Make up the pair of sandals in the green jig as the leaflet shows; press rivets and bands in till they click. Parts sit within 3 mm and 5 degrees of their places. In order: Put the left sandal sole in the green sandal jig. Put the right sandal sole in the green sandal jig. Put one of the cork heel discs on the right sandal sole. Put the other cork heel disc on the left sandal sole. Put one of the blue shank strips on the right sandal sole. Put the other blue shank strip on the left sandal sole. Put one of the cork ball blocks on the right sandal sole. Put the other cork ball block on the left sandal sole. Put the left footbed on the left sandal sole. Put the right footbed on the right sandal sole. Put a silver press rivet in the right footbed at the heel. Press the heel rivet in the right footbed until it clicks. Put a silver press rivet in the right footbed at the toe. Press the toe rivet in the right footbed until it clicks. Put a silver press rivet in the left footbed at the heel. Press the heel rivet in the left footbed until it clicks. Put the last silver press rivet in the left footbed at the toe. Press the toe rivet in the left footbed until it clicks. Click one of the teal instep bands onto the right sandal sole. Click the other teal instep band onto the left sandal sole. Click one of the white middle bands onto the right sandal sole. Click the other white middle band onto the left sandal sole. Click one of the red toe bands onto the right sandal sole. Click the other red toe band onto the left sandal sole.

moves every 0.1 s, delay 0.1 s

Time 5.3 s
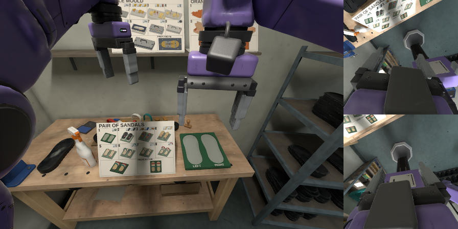C534 R517541302500600500599500488094e580518257 L462530340500600500584500447094e455515266 E507533

L500500500 B509500521
B514500533
L498501503 B519501543
B523501553
R498500502 B527501561
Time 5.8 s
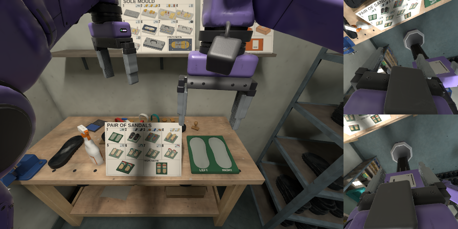C534 R517541302500600500599500488094e579518257 L462530340500600500585500447094e454515267 E507533

R498500501 L498500500 B530502568
B533502575
B536503580
B537503583
B538503585
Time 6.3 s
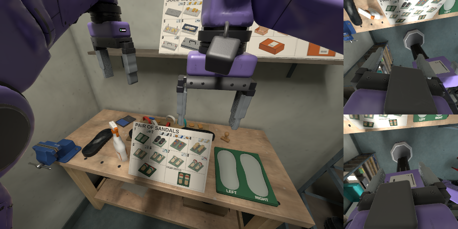C534 R517541302500600500599500488094e578518261 L461530339500600500585500447094e453515267 E507533

B538503584
B537503583
B536503582
B534503577
B532502571
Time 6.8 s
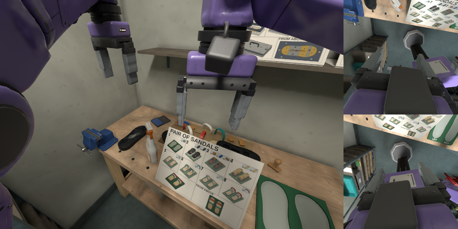C534 R517541302500600500599500488094e579518256 L461530339500600500585500447094e454515265 E507533

B528502563
B525502555
B521502547
B516501536
L501499498 B511501525
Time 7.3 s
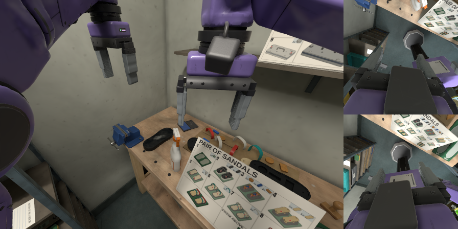C534 R517541302500600500599500488094e579518258 L462530339500600500585500447094e454515265 E507533

L502499498 B506501514
R502499497 L503499498 B503501505
B501501495
B501501487
B502501478
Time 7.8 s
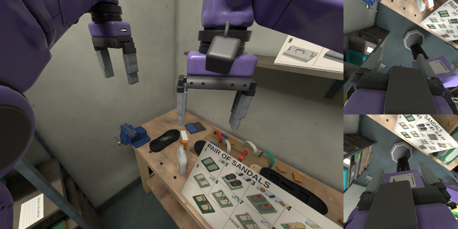C534 R517541302500600500599500488094e580518256 L462530340500600500584500446094e455515266 E507533

B503501471
B504501463
L502500501 B504501456
R502500500 L502500500 B505500448
R502500499 B506500442
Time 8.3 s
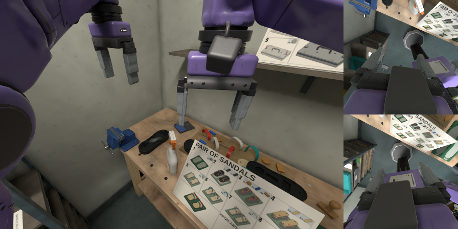C534 R517541302500600500599500488094e581518255 L462530340500600500584500447094e456515267 E507533

B506500436
B507500431
L501500500500501500500 B508500425
B508500421
R501500500 B508500416
